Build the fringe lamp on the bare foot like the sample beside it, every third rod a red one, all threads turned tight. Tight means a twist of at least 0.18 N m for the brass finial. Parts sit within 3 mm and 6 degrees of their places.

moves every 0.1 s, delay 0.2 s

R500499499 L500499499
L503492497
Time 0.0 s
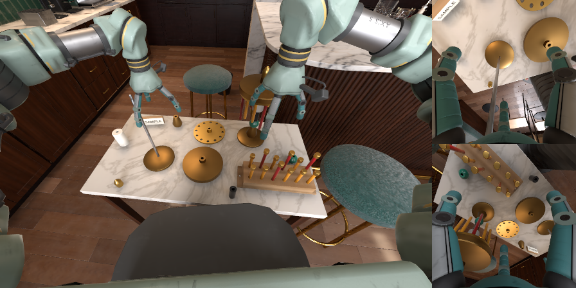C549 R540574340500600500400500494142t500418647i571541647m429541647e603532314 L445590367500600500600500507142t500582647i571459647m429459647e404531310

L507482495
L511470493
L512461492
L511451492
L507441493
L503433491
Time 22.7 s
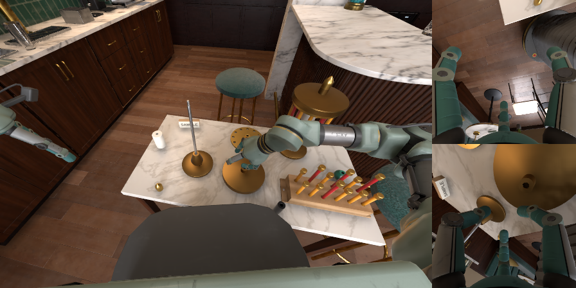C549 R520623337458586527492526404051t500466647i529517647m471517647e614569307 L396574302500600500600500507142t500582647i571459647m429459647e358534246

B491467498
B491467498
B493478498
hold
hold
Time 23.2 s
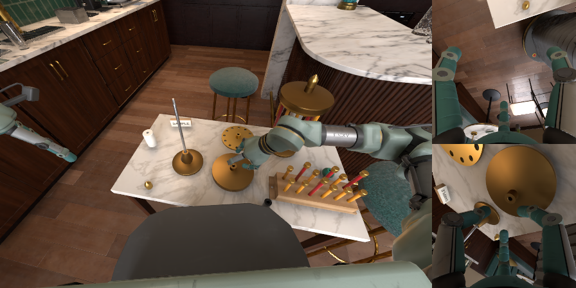C549 R520623337457586527492526404051t500466647i529517647m471517647e612569307 L396573302499600500600501506142t500582647i571459647m429459647e355534247

hold
hold
hold
hold
hold
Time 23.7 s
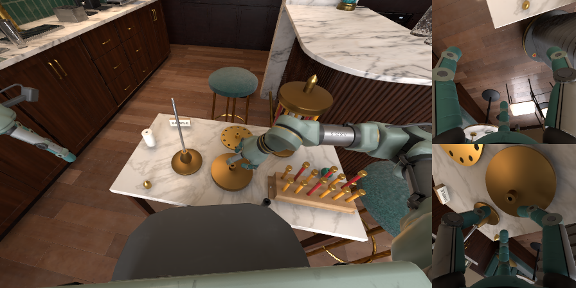C549 R521623337458587527492526404051t500466647i529517647m471517647e615569306 L397575302501600500600499507142t500582647i571459647m429459647e359534246

hold
hold
hold
hold
R501499499
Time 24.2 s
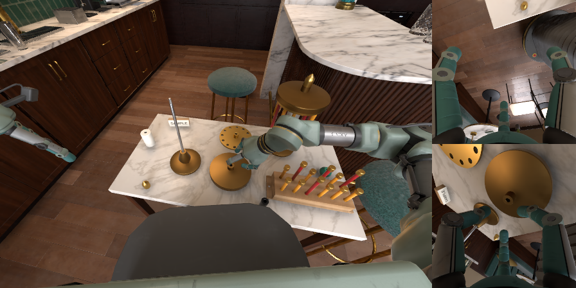C549 R520623337458587527492526404051t500466647i529517647m471517647e614569307 L396574302500600500600500507142t500582647i571459647m429459647e358534246

hold
R501496499
R501483499
R503467498
R508449496
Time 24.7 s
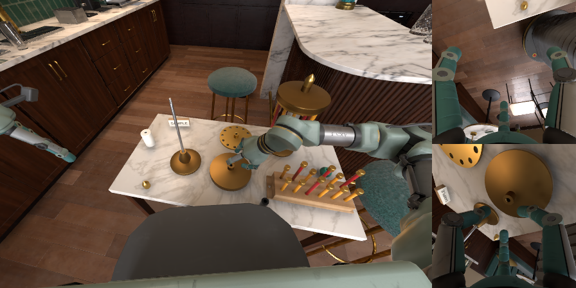C549 R520622337458587527492526404051t500466647i529517647m471517647e614568307 L396574302500600500600500507142t500582647i571459647m429459647e358534246

R515438492
R525435488500497500500
R533439484500494500500
R539449482500487500500
R543457481500481501500
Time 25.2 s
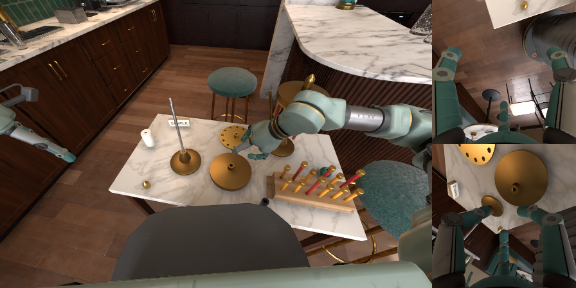C549 R526601334457586526494526404051t500466647i529517647m471517647e620556303 L396574302500600500600500507142t500582647i571459647m429459647e358534246

R550465478499476501500
R557469476499474501500
R564475475499473501500
R569480476500473501500
R572488480500473501500
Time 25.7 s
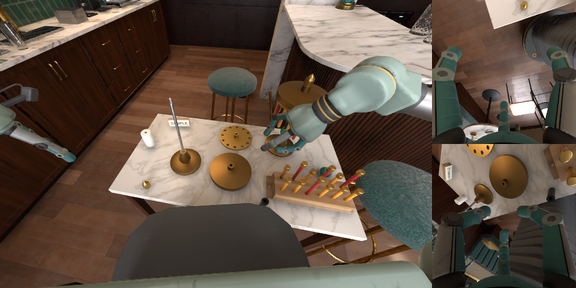C549 R546587326451586512522526406051t500466647i529517647m471517647e634549284 L396574302500600500600500507142t500582647i571459647m429459647e358534246

R573496486500473501500
R572507495500472501500
R571516503500473501500
R568526511500474501500
R566533517500475500500e497503509 Le500500501
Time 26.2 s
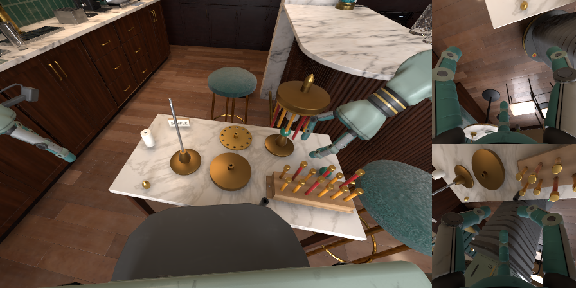C549 R573586322449586494553526419051t500466647i529517647m471517647e642550268 L396574302500600500600500507142t500582647i571459647m429459647e358534247

R562539522500476500500e493504520
R559542525500477500500e490504529
R557543527500478500500e486506536
R555544527500478500500e482506541
R550545524501478500500e480506544
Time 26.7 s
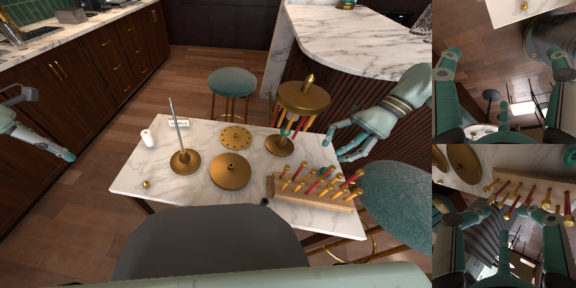C549 R598601330452585478575526439051t500466647i529517647m471517647e639551274 L396574302500600500600500507142t500582647i571459647m429459647e358534246

R544547521501479500500e476510546
R536554517501484499500
R527559513
R517558507
R509548503
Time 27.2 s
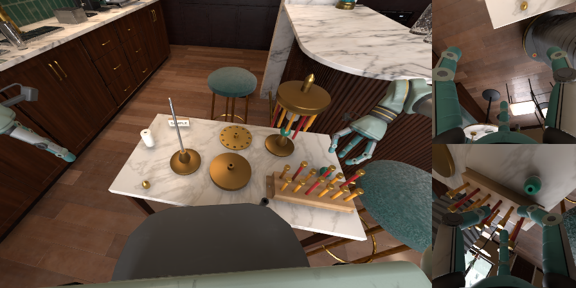C549 R614621338458584467587527458051t500466647i529517647m471517647e631556289 L396574302500600500600500507142t500582647i571459647m429459647e358534246

R503530500
R501515499
hold
hold
hold
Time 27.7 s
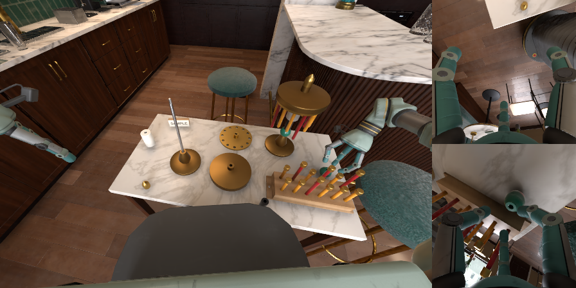C549 R617634339459585466588526460051t500466647i529517647m471517647e628562292 L396574302500600500600500507142t500582647i571459647m429459647e357534246

hold
hold
R499498499
R498498499
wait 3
R499500499
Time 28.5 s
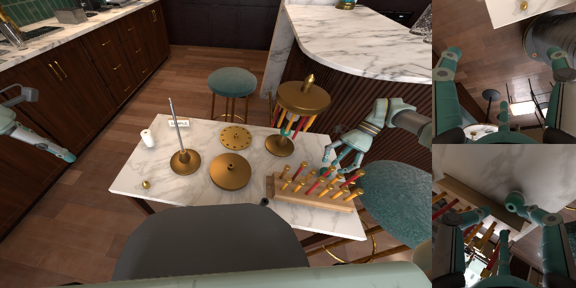C549 R616634339459585467588526460051t500466647i529517647m471517647e628562292 L396574302500600500600500507142t500582647i571459647m429459647e358534246

R500506499
R500514499
R500522499
R500526500t500504500i496497500m504498500
R500525500t500505500i495497500m505497500
R500523500t500505500
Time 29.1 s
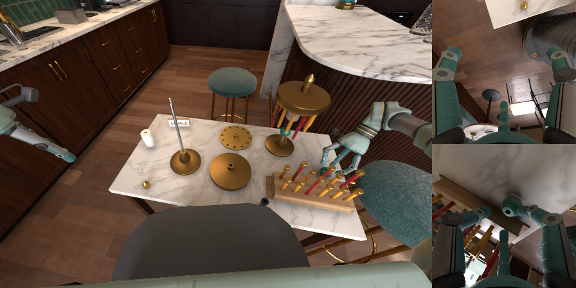C549 R616639339459585466588526460050t500467647i528516647m471516647e626565294 L396574302500600500600500507142t500582647i571459647m429459647e358534246

R500516499t500505500i495497500m505497500
Rt500505500i499500500m505497500
R500503499t500505500i501500500m501500500
R499502499t500503499i496498498m505498498
R499503499500500500500t500505498i492495497m509496497
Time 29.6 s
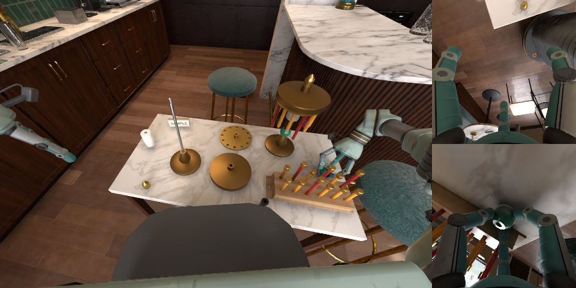C549 R617645340459585467588527460039t500473647i524514647m475513647e624569296 L396574302500600500600500507142t500582647i571459647m429459647e358534246

hold
Ri494497498m509496497
Rt500505498
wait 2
R500488498
R500472498
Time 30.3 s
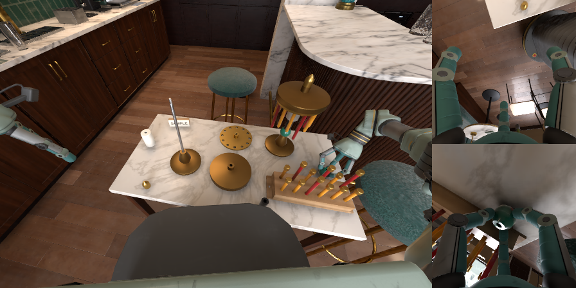C549 R617645340459585466587527459037t500474646i522512646m476513646e624569296 L396574302500600500600500507142t500582647i571459647m429459647e358534247

R500451499
R500435498i495497498
R500426498t500503499i495497498m503498499
R499424498t500499502i502501502m498501503
R499443498t500500502i501500503m499500503
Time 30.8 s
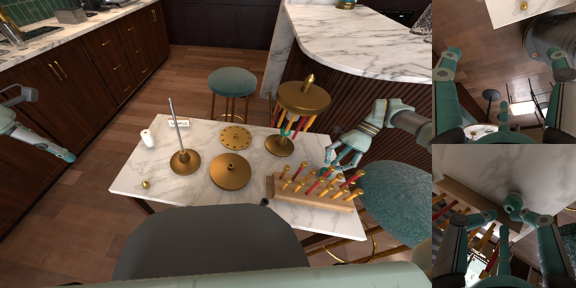C549 R617629339459585467588526460022t500479644i515509644m484509644e629560292 L396574302500600500600500507142t500582647i571459647m429459647e357534246

R499466499t500501502i501500503
Rt500504501i498499501m503498501
Rt500505500i496498500m504498500
Rt500505500i495498500m505497500
Rt500506500i496497500m505497500
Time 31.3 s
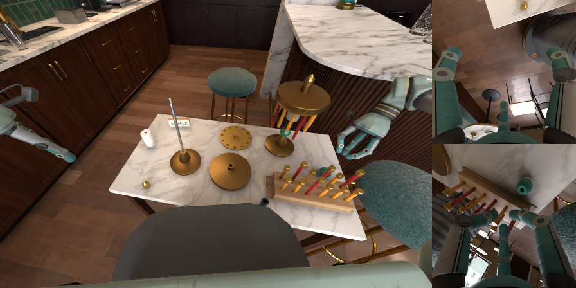C549 R617615339459585467587527459019t500482647i515509647m485509647e631553290 L396574302500600500600500507142t500582647i571459647m429459647e358534246

Rt500505500i496497500m505497500
Rt500505500i495497500m505497500
Rt500505500i495498500m505497500
Rt500503500i497499500m503498500
R500505499t500490500i509505500m491505500
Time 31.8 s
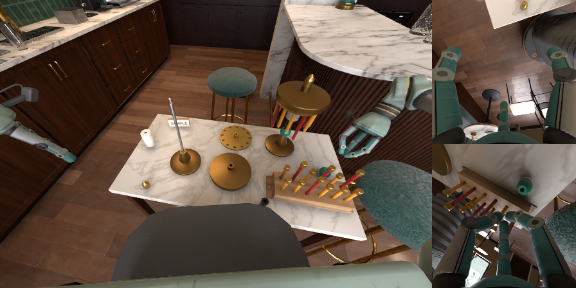C549 R617615339459585467587527459004t500490647i509505647m492505647e630553290 L396574302500600500600500507142t500582647i571459647m429459647e358534246

R499516499t500479500i517510499m483510499
R499530499t500477500i520512500m479512500
R499543499m485509500
R499546499
R500543498
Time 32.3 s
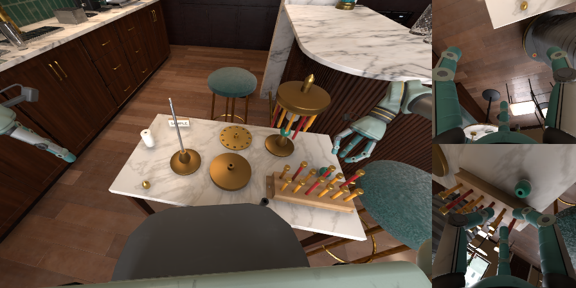C549 R616622340459585466588527460046t500468647i526515647m474515647e630557291 L396574302500600500600500507142t500582647i571459647m429459647e358534246

R500530498
R500517498
hold
hold
hold
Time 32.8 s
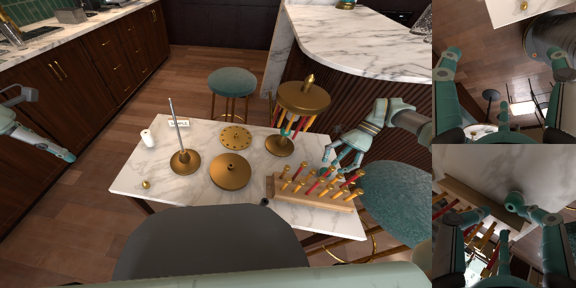C549 R616634339459585466587527460052t500466647i529517647m471517647e628563293 L396574302500600500600500507142t500582647i571459647m429459647e357534246

R500500499
R500506499
R500513499
R499520499
R499523499
R499523499
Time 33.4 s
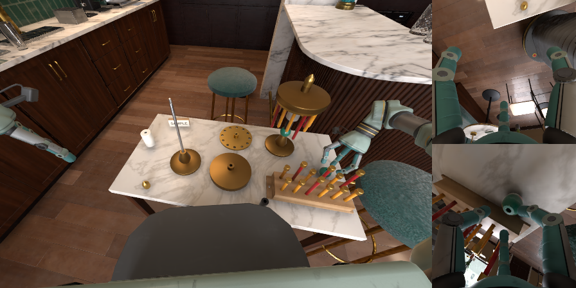C549 R616637339459585466588526460052t500466647i529517647m471517647e627564294 L396574302500600500600500507142t500582647i571459647m429459647e358534246

R500521499t500502499i499499499m501499499
R500515499t500505498i494496498m506497498
R500509499t500501500i499499500m501500500
Rt500503499i496498499m503498499
R499501499t500499501i502501501m498501501
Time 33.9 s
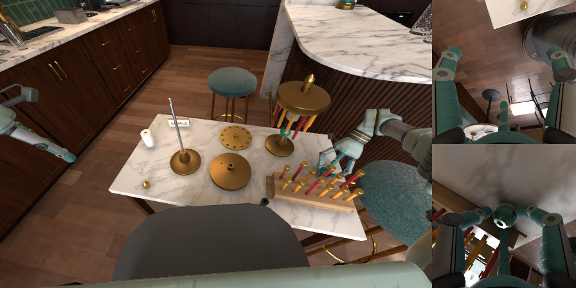C549 R617645339459585466587527459045t500469646i526515646m474515646e624569296 L396574302500600500600500507142t500582647i571459647m429459647e358534246

R499500499
Rt500502501i498499501m502499501
Rt500504500i496498500m504498500
Rt500505500i495497500m504497500
Rt500501500i495497500m500499500
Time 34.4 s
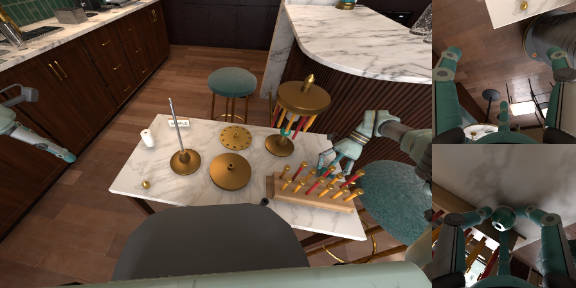C549 R616646339459585467588527460043t500471647i525515647m474515647e624569296 L396574302500600500600500507142t500582647i571459647m429459647e358534246

Ri496497500
Rt500504498i497498498m505497498
Rt500508497i493496496m510495496
Rt500509497i493496496m511494496
Ri492495497
Rt500509497i490495496m511492496
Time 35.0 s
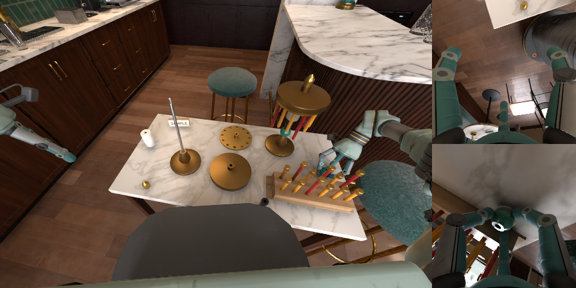C549 R616646339459585467588527460038t500472646i522513646m475515646e624569296 L396574302500600500600500507142t500582647i571459647m429459647e357534246

Ri489494496m512491495
Rt500510497i488494495m513491495
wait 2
R500493499
R500487499
R500483499
R499482498
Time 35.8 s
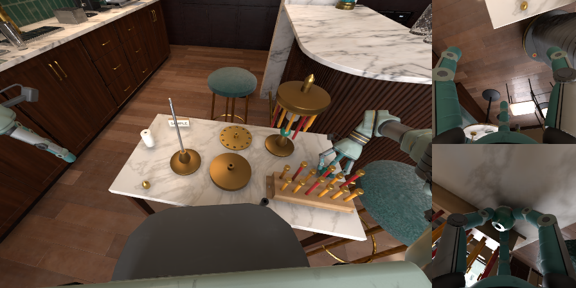C549 R616645339459585467587527460037t500473646i521512646m476515646e624569295 L396574302500600500600500507142t500582647i571459647m429459647e357534246

R499486498
hold
hold
hold
R500498499
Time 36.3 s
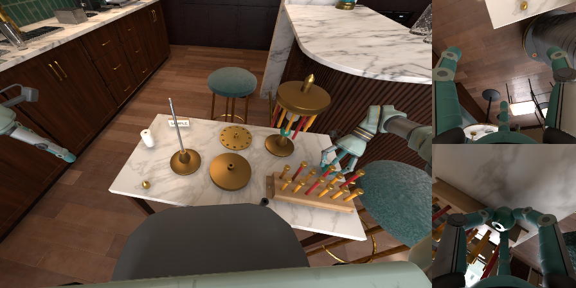C549 R616641339459585467587526459037t500473646i521512646m476515646e626566294 L396574302500600500600500507142t500582647i571459647m429459647e357534246

hold
R500496499i489495496m512490495
R499485499
R499470499
R498451499
R495437499
R491428499
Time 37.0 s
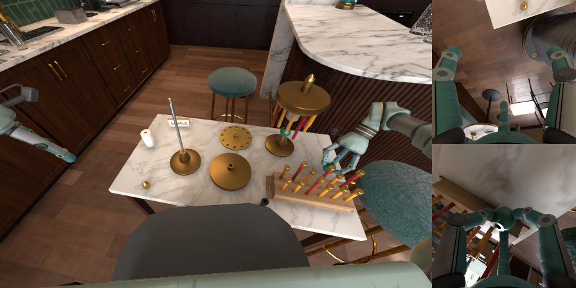C549 R616634339459585467588527460037t500473646i521513646m475514646e628563293 L396574302500600500600500507142t500582647i571459647m429459647e357534246

R487425499
R482425500
R478426501
R472428502
R466431502
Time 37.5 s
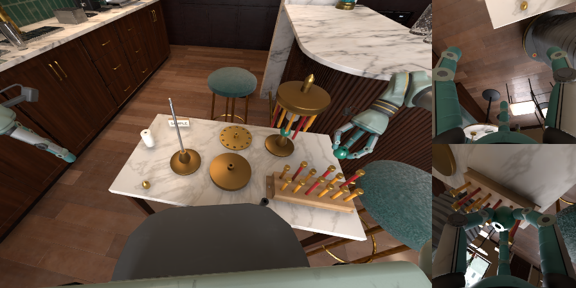C549 R611607340459585467588527460037t500473646i521513646m475514647e631550289 L396574302500600500600500507142t500582647i571459647m429459647e357534246

R460434502
R454438503
R449443503500501500500
R444448504500502500500
R440453504500503501500
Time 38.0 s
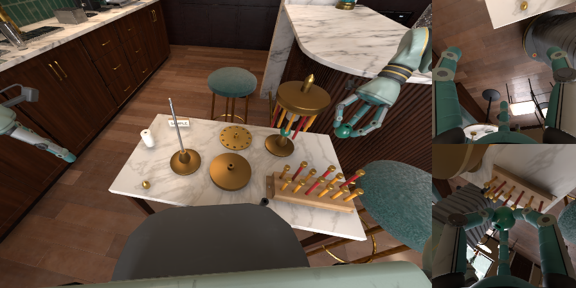C549 R596582341459585467588526459037t500473646i521513646m475514647e629540291 L396574302500600500600500507142t500582647i571459647m429459647e358534246

R437457504501504501500
R434463505501504501500
R432467505501504501500
R430472506
R429475506500503501500
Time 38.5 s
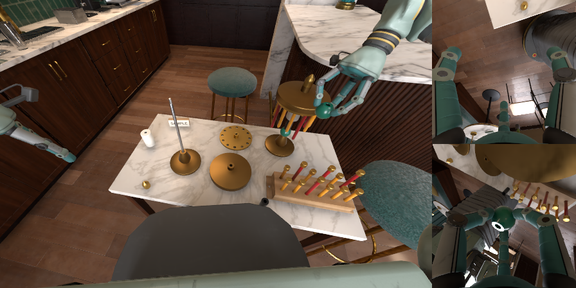C549 R572566344457585470586527456037t500473646i521513646m475514647e622535299 L396574302500600500600500507142t500582647i571459647m429459647e358534246

R427479506500503501500
R427481505
R427482505501503501500
R427481505
R427482506501503501500
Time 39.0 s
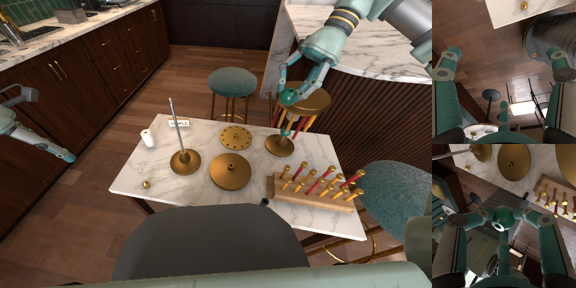C549 R544558346456585471584527453037t500473646i521513646m475514647e609534310 L396574302500600500600500507142t500582647i571459647m429459647e358534246

R427482506501503501500
R427482506
R427481505501503501500
R427481506
R428482506501503501500
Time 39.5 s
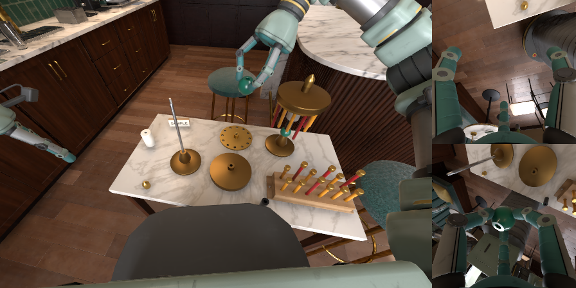C549 R516551349455585473582528450037t500473646i521513646m475514647e589530321 L396574302500600500600500507142t500582647i571459647m429459647e358534246

R428482506
R428482505501503501500
R428483505501503501500
R429488505501504501500
R436505505
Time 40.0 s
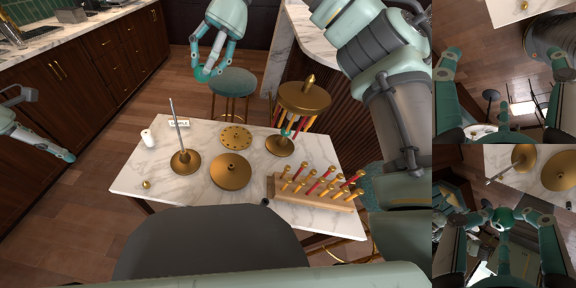C549 R487545352453585475580529448037t500473646i521513646m475514647e565524326 L396574302500600500600500507142t500582647i571459647m429459647e358534246

R447523504e450516504
R465536502t499510496i491495496m514491494
R482538501
R494527500
hold
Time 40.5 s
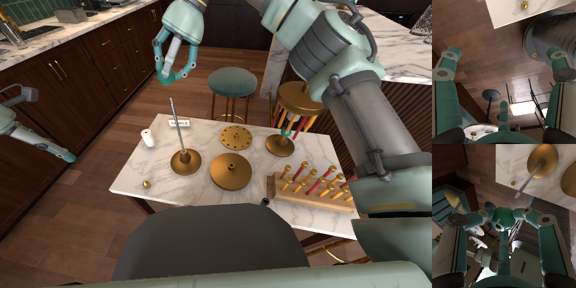C549 R468552354453585477579529446037t500473646i521513646m475514646e548528327 L397574302500600500600500507142t500582647i571459647m429459647e359534246

hold
hold
R501499498
hold
hold
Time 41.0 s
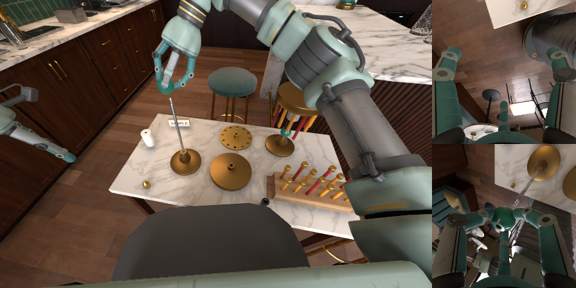C549 R467556354452585477579530446037t500473646i521513646m475515646e548531328 L397574302500600500600500507142t500582647i571459647m429459647e358534246

hold
R503499498
R504499498
hold
hold
hold
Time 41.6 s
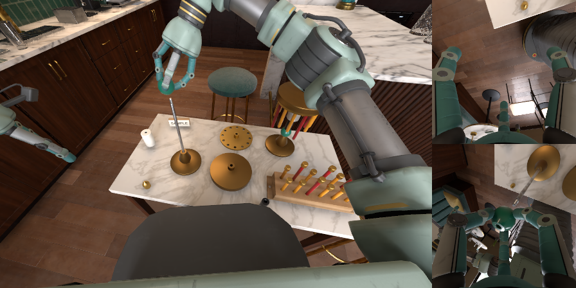C549 R467556354452585477579530446037t500473646i521513646m475515646e549532328 L397574302500600500600500507142t500582647i571459647m429459647e358534246

hold
R502499498
R502501499
R502504499499500499500
R501505499
R501506498498500499500
R501506498498500499500
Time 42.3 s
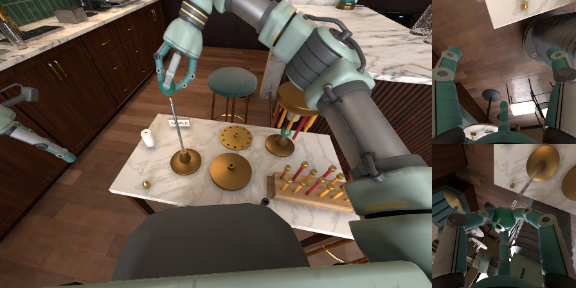C549 R468558354453585477579529446037t500473646i521513646m475515646e549532328 L397574302500600500600500507142t500582647i571459647m429459647e358534246

R501506498498500499500
R501506499
R501506499499500499500
R501506499
R501506498
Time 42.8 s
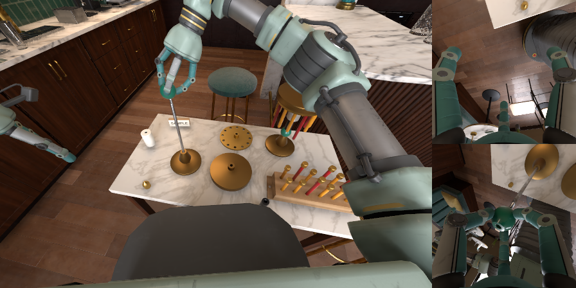C549 R468560354454585475579527445037t500473646i521513646m475515646e548534328 L397574302500600500600500507142t500582647i571459647m429459647e358534246

R502506498i491496496m513490494
R502506498
R502506499
R501506499
R501506499
